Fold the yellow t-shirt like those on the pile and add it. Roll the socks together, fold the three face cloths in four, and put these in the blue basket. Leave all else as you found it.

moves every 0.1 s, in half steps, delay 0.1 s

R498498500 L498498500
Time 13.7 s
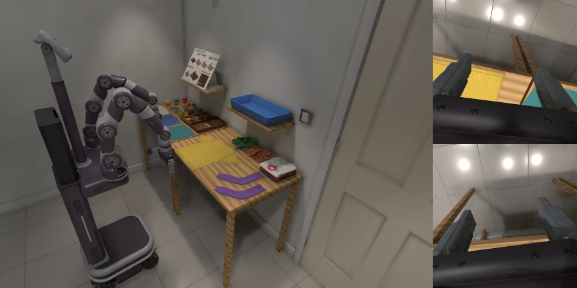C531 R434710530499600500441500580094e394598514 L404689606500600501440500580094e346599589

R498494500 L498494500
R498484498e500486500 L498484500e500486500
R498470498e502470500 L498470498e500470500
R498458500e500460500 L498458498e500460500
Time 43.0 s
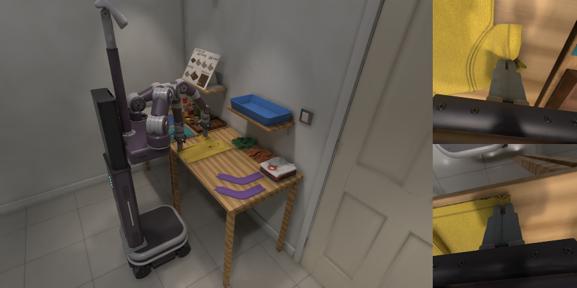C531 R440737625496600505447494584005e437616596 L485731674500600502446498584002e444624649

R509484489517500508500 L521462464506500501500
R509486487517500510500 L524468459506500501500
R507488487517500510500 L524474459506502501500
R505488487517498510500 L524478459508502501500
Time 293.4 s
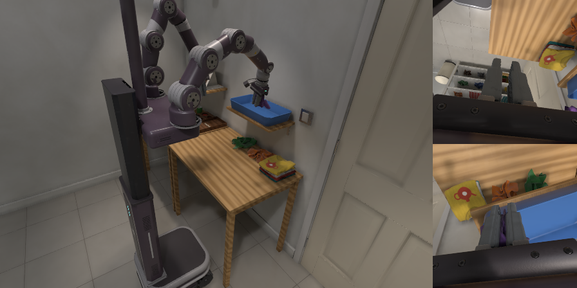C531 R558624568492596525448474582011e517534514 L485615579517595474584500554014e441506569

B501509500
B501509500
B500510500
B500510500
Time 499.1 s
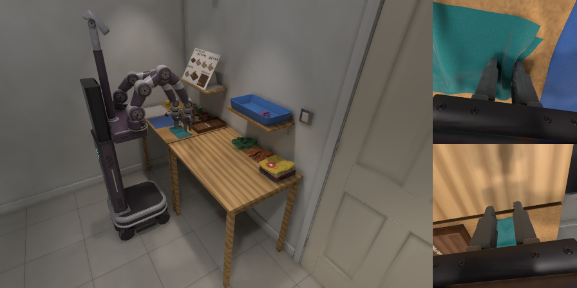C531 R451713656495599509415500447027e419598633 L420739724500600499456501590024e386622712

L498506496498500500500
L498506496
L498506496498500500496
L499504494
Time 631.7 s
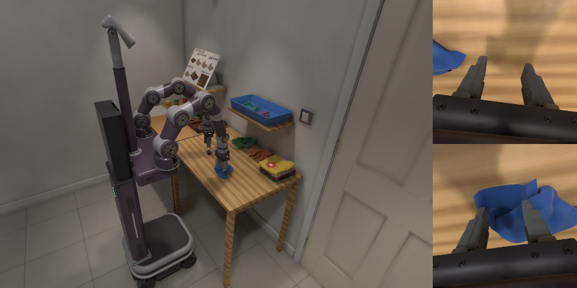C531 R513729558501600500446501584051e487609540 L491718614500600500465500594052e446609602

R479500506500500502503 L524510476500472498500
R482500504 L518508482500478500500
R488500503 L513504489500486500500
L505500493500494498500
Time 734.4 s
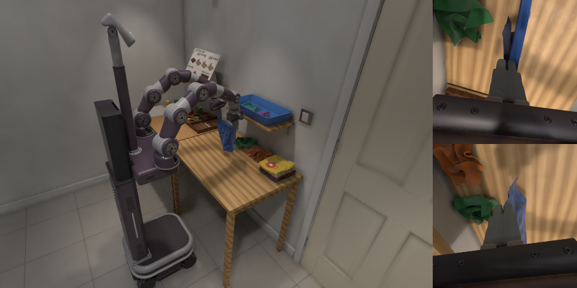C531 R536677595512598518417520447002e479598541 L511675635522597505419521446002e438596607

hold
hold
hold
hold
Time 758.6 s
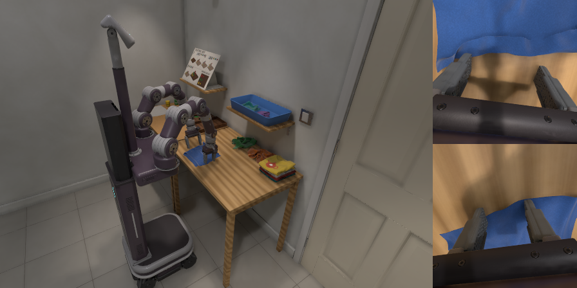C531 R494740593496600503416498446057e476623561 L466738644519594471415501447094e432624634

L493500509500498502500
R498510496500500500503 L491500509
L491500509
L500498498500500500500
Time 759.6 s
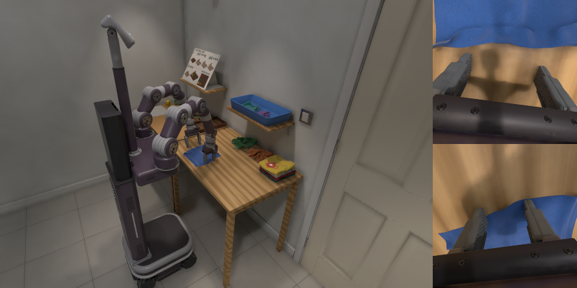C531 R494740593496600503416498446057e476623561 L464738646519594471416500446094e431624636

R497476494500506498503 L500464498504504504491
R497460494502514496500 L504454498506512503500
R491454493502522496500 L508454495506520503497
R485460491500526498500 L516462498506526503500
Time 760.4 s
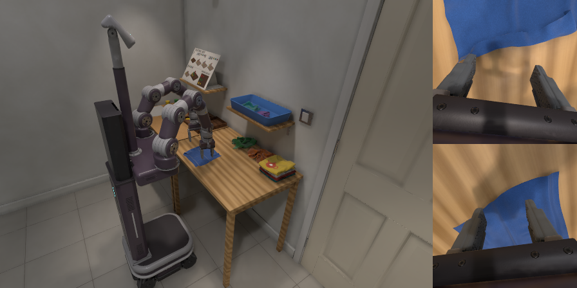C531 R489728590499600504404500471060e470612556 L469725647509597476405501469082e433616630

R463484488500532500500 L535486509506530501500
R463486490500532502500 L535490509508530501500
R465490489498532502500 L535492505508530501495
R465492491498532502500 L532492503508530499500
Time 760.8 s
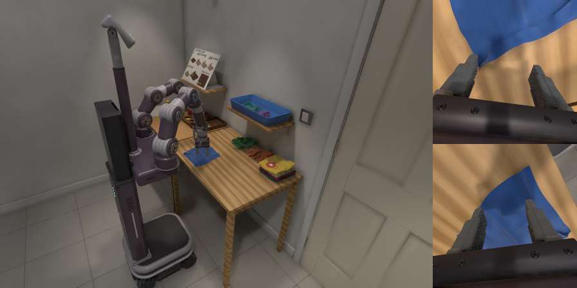C531 R481725588500600504400501496060e465607554 L477723649502598480400500492077e438618628

R467494495500532502500 L528494499508530499500
R472496501500530502500 L524496496506530499500
R478498504500530500500 L519500492506530499496
R480500506500530500500 L519500490506530497500
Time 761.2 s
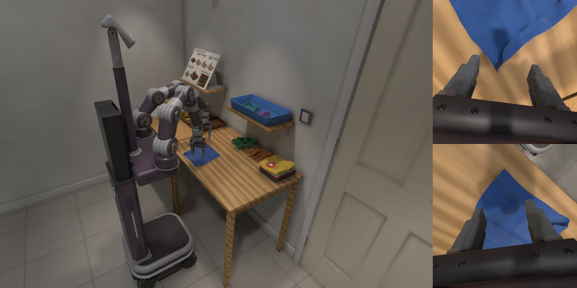C531 R475724587501600504402500520060e460605554 L483722649497599485401500515072e443620626

R479502508500530500500 L517500486504530498500
R477502512500530502500 L517502486504532498500
R477502514500528502500 L519504484504532498496
R477504514500528500500 L517504484504532498500
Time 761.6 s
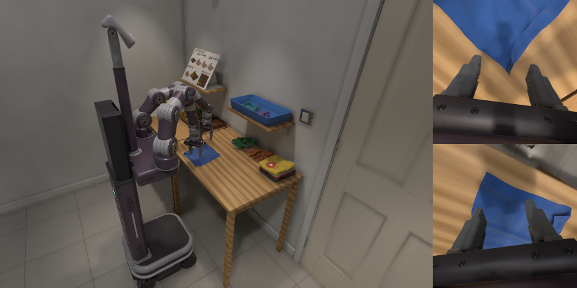C531 R470724590502600503409500542060e457606556 L487722647496599489407500538068e446621623

R478506516502530500500 L516506482502532498500
R478508518502530500500 L518508482502530498500
R476510520500530502500 L518510480504532498497
R476512520500528502500 L518512480504532496500
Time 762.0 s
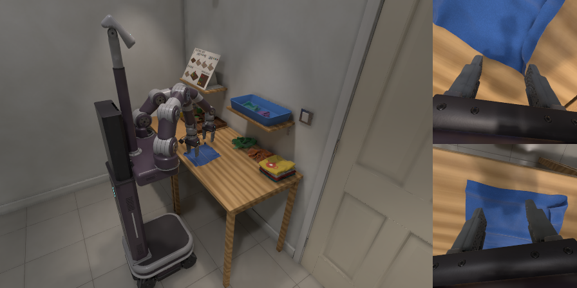C531 R466726594503600503421500561060e454608559 L492724643495600493419500559064e448623620

R474512523502528500500 L518512478504532496500
R474514525502530500500 L518514478504532498500
R476516524500528500500 L518514478504530498497
R482514520500522502500 L514512482502522498500
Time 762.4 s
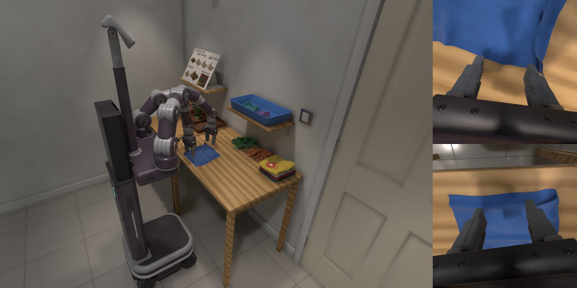C531 R460729599503600502437500578060e451612563 L496727639495600496436500577061e451625617

R489508511502514502500 L509508487502514498500
R494502505502506500500 L503502492
L500498496500502500500
R498500498500500500500
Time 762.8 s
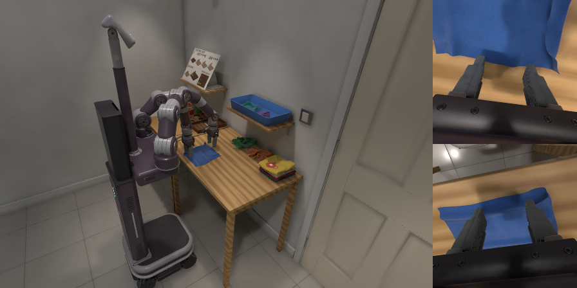C531 R458731602503600502447500585060e450614566 L498729636496600498446499584058e453626615

hold
R500500498500500500496 L500500498500500500497
R502502498 L500506500
R502510500500500500496 L502514502500500498496
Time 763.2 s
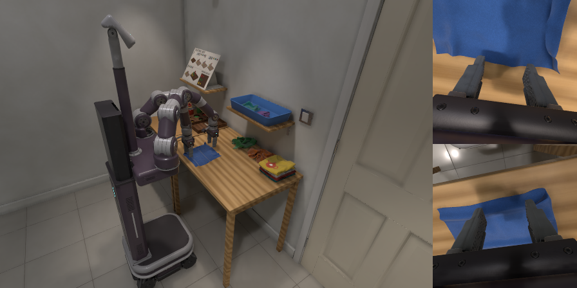C531 R458732603503600502447500585055e450614566 L498729636496600498446500584054e453627615

R502524502 L502528502
R502534500 L502536500502498498500
R502530500 L502532500
R500518498 L500520498
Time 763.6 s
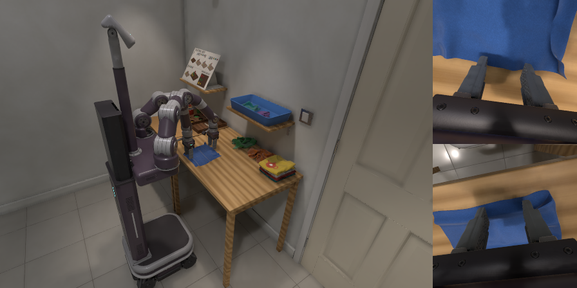C531 R458737603503600501447500585051e450618568 L499735637497600498446500584050e454631616

R500508498 L498508498
L500500498
hold
hold
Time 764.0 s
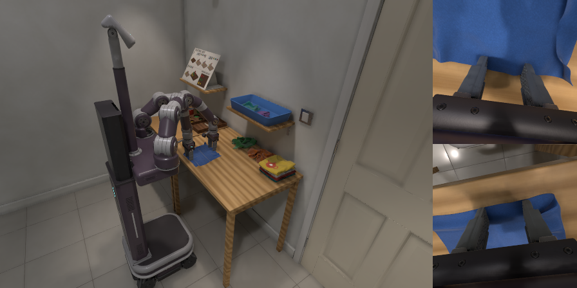C531 R459739603503600502447500585051e451621569 L499738637497600498446500584050e455633617

hold
hold
hold
L500498496
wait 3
R498500498
R498502498 L500502498
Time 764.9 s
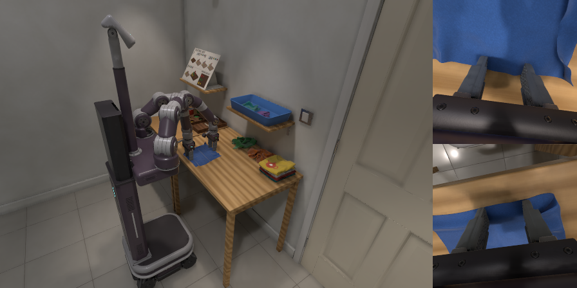C531 R459739603503600502447500585051e451621569 L499738637497600498446500584050e455633616

R500504498 L500504498
R500504498 L498506498
R500506498 L498506498
hold
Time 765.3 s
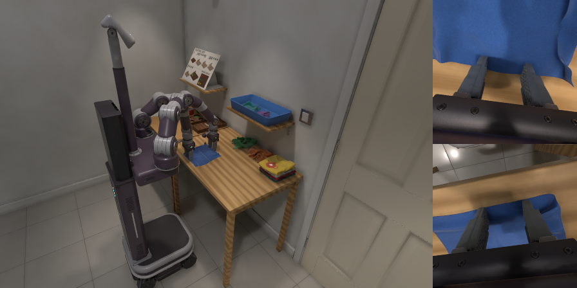C531 R458740603503600502447500585051e451621569 L499739637498600499446500584050e455634616

hold
R500504498
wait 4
R500504498502500500496 L498506498498500500496
hold
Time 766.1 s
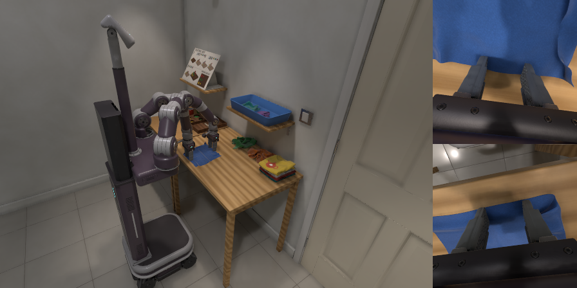C531 R458740603503600502447500585051e451621570 L499739637498600499446500584051e455634616

hold
L498504498
R500504498500500500496 L498504498500500500497
hold
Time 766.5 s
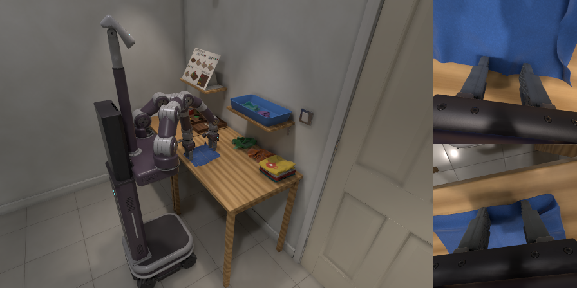C531 R459740603503600502447500585044e451621569 L499739637498600498446500584044e455634617

L498506498
hold
R500504498502500500497 L498506498500502500496
hold
hold
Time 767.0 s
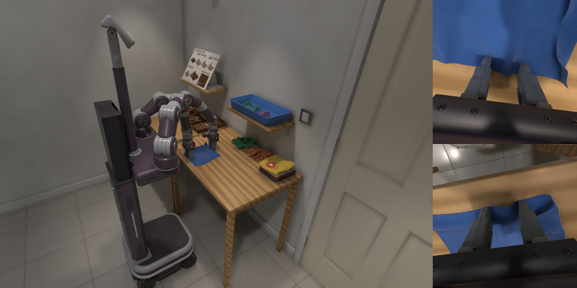C531 R459740603503600502447500585041e451621569 L499739637498600499446500584040e455634617

hold
R500506498500500500496 L498504496498500502497
hold
R500504498 L498506498
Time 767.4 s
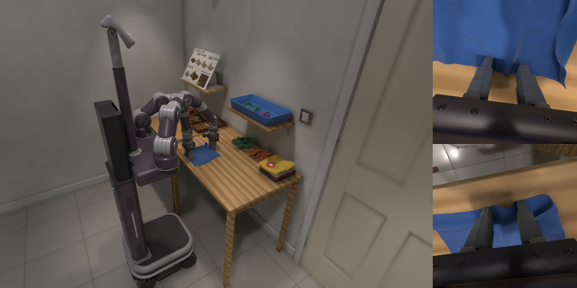C531 R459740603503600502447500585037e451621569 L499739637497600498446500584037e455634617

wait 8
R500506498
hold
R500504498
hold
hold
hold
hold
R500506498 L498504498
hold
L498506498
R500504498
R500504498500500500497 L498506498500500500496
hold
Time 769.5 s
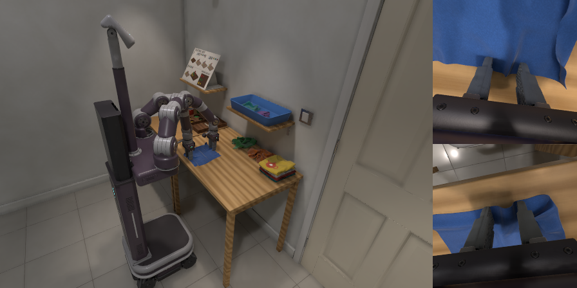C531 R459740603503600502447500585037e451621569 L499739637497600498446500584037e455634617

hold
hold
R500506498502500500496 L498506496500498500497
hold
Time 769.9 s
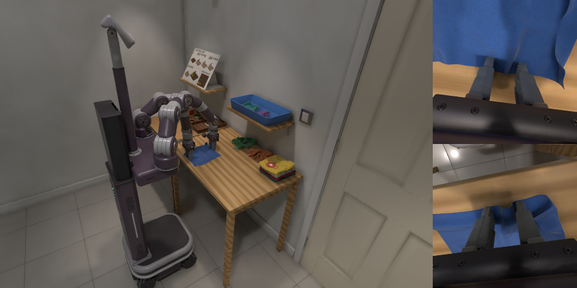C531 R459740603503600502447500584030e451621569 L499739637497600499446500584030e455634617

hold
R498504498
hold
hold
R500504498
hold
hold
R500506498
hold
R500504498
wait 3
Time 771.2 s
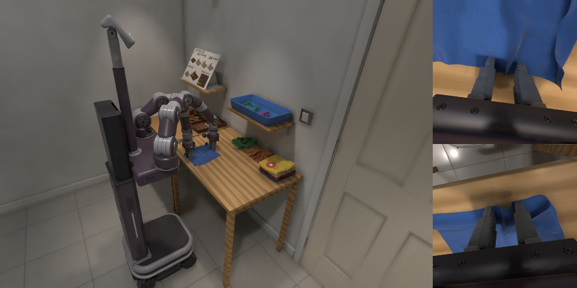C531 R459740603503600502447500584030e451621569 L499739637498600499446500584030e455634616

R500506498
hold
R500504498
hold
hold
hold
hold
R500506498
hold
R500504498
hold
hold
hold
R500506498
hold
R500504498
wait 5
R500506498
hold
R500504498
hold
hold
hold
hold
R500506498
hold
R500504498
hold
hold
hold
hold
R500506498500500500497 L498506498500500500496
hold
R500504498
hold
R500504498500500500497
hold
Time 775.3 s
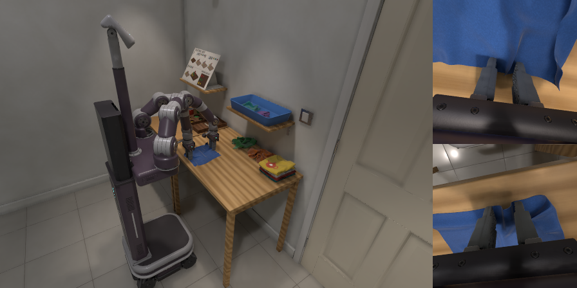C531 R459740603503600502446500584027e451621569 L499739637498600499446500584026e455634616

R500506498
hold
hold
R500504498
hold
hold
hold
R500506498
hold
hold
R500504498
hold
hold
R500506498
hold
hold
R500504498
hold
hold
hold
R500506498
hold
hold
R500504498
hold
hold
R500506498
hold
hold
R500504498
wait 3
R500506498
hold
hold
R500504498
hold
hold
R500506498
hold
hold
R500504498
hold
R500504498502500500496 L498504498498500500497
R500506498 L498506498498500500497
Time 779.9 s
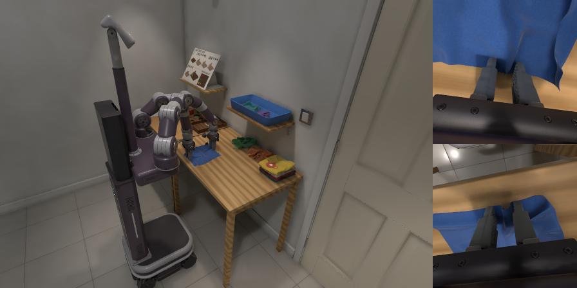C531 R459740603503600502446500584025e451621569 L499739637498600499446500584025e455634616

hold
R500504498
hold
hold
hold
hold
R500506498
hold
hold
R500504498
hold
hold
hold
hold
R500506498
hold
hold
R500504498
hold
hold
hold
hold
R500506498
hold
hold
R500504498
hold
hold
hold
hold
R500506498
hold
hold
R500504498
hold
hold
hold
hold
R500506498
hold
hold
R500504498
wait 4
R500506498
hold
R500504498500500500496 L498504496500500502496
L498506496
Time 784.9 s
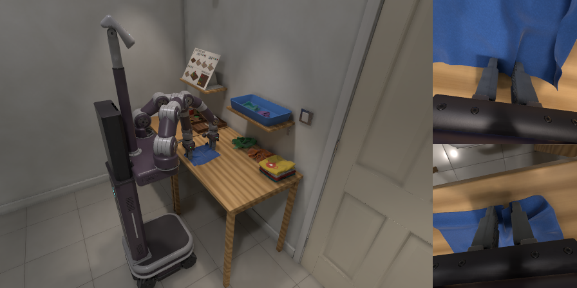C531 R459740603503600502446500584021e451621569 L499739637498600498446500584023e455634617

hold
hold
R500506498500500500497 L498506498500500500496
hold
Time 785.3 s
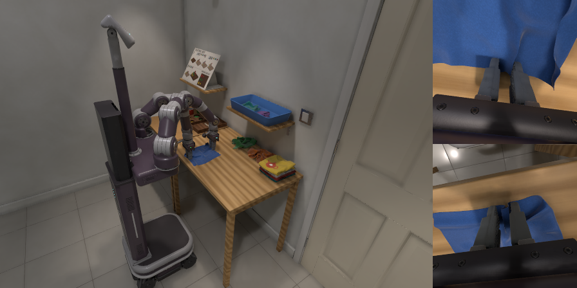C531 R459740603503600502446500584017e451621569 L499739637497600499446500584016e455634616

hold
R498504498
R500504498502500500496 L496506498500500500497
hold
R500506498
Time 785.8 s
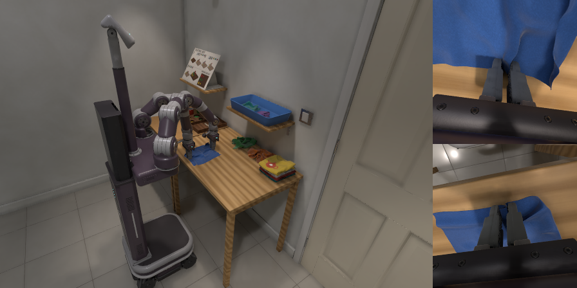C531 R459740603502600502446500584013e451621569 L499739637498600499446500584013e455634616

hold
R500504498500500500497 L498506498498500502497
L498506498498500502506
hold
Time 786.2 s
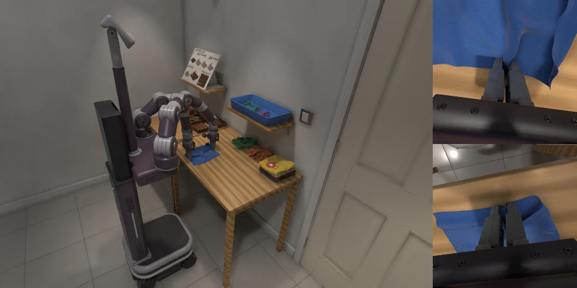C531 R459740603502600502446500584011e451621569 L499739637497600498446500584009e455634617

hold
R500504498500500500495 L496506498500500500495
R500506498500500500495 L496506498500500500495
R500506498500500498495
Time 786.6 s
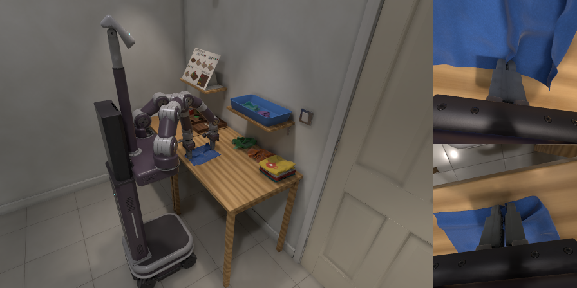C531 R459740603502600502446500584010e451621569 L499739637498600498446500584002e455634617

R500504498500500498495
hold
hold
hold
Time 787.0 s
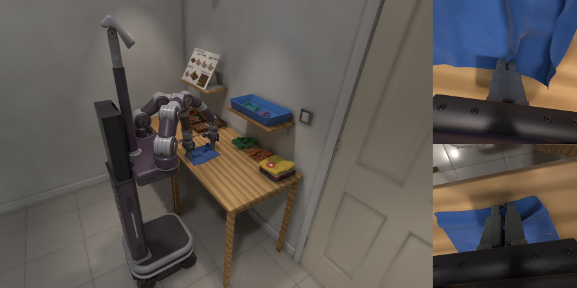C531 R459740603503600502446500584009e451621569 L499739637498600498446500584002e455634617

hold
hold
R500506498
hold
hold
R498504498
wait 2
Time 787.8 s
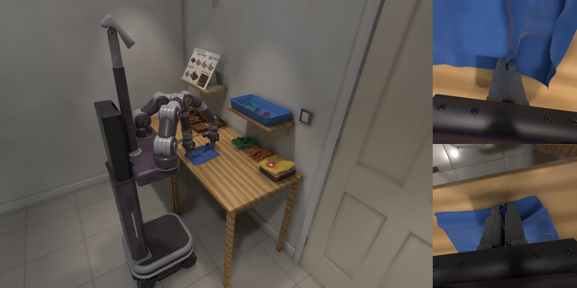C531 R459740603503600502446500584009e451621569 L499739637498600498446500584002e455634617

hold
R500506498
hold
R500504498
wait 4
R500506498
hold
hold
R500504498 L496508498
hold
hold
L496506496
R500506498
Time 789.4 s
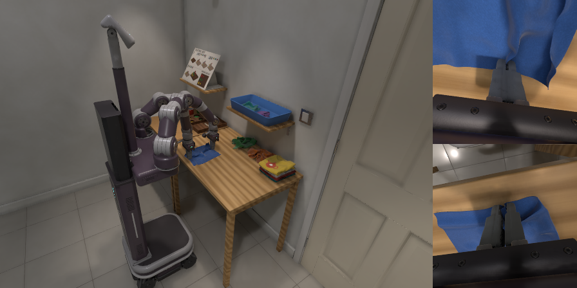C531 R459740603503600502446500584009e451621569 L499739637498600498446500584002e455634617

hold
R500504498
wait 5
R500506498
hold
R500504498 L498508498
hold
L496506498
hold
R500506498
hold
R500504498
hold
hold
hold
R500506498
hold
R500504498
hold
hold
hold
R500490498 L496494496
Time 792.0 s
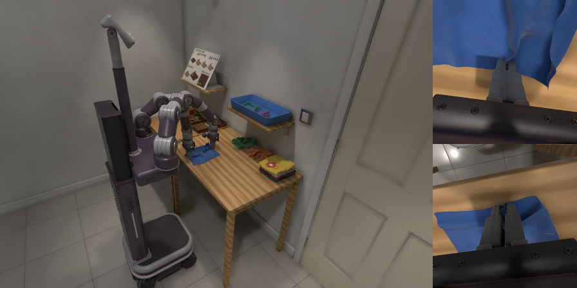C531 R459740603503600502446500584009e451621569 L499739637498600498446500584002e455634617

R500474498502498500500 L496476496
R500450496502492500500 L496450498500494502500
R503432492500488500500 L494430499500488502500
R509428485498482500500 L492426503500482500500
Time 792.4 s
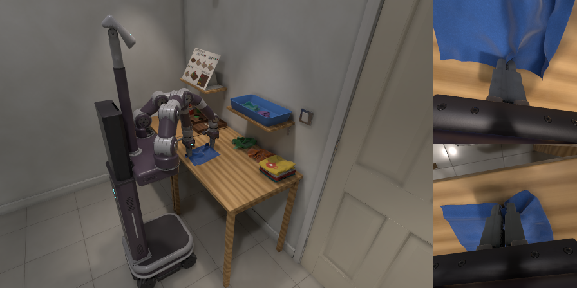C531 R459732603503600503443499582009e450616567 L499732637497600498443500582002e454630616

R516432480498474500500 L491432507500476500500
R522440476498472500500 L489440507500472502500
R523448474498472500500 L489446507500472502500
R522458476500472500500 L486456505500472502500
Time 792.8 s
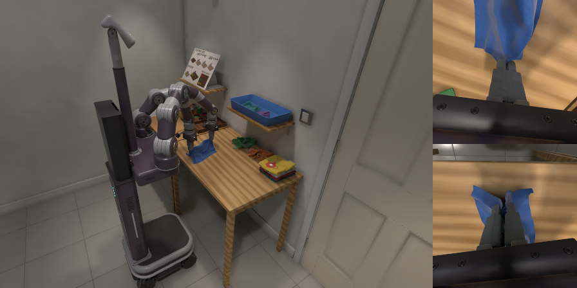C531 R463718599502600503429499570009e451605558 L496717639497600498429500570002e449619615

R520464478500472498500 L486464503500472500500
R518468480498474498500 L484468504500474500500
R518472480498474498500 L484470502500474500500
R520474480500472500500 L482474500500472500500
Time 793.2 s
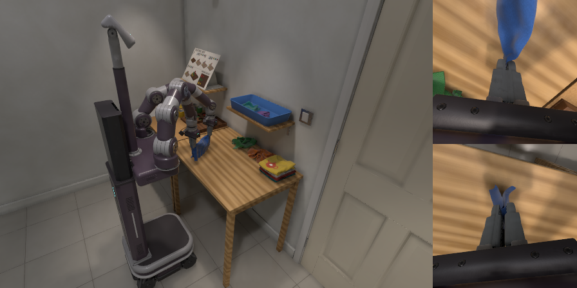C531 R467711594502600503416500554009e453599552 L493710640498600497416500554002e445613615

R520478480500472500500 L482478500500472502500
R520482482500474498500 L480482498500472502500
R520488482500474498500 L480486498500474500500
R515492486500480500500 L482492498500480500500
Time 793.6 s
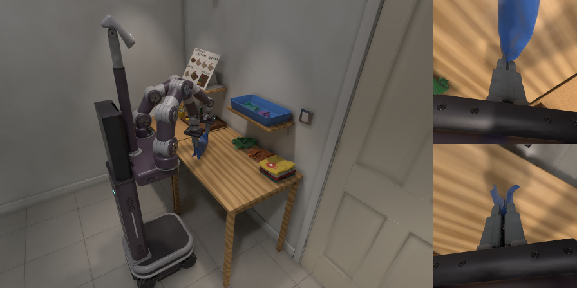C531 R472706590501600504406500535009e455596547 L489705640498600497406499535002e442609614

R509496491498488500500 L490494497500486500500
L494498497
R502500498500498498500
hold
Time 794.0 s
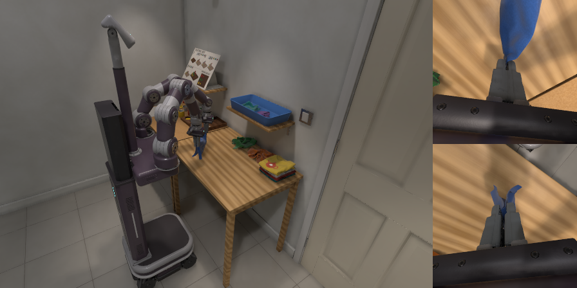C531 R474706589501600503404500527009e456595546 L487705640499600497404500527002e440607614

R498498498
hold
hold
hold
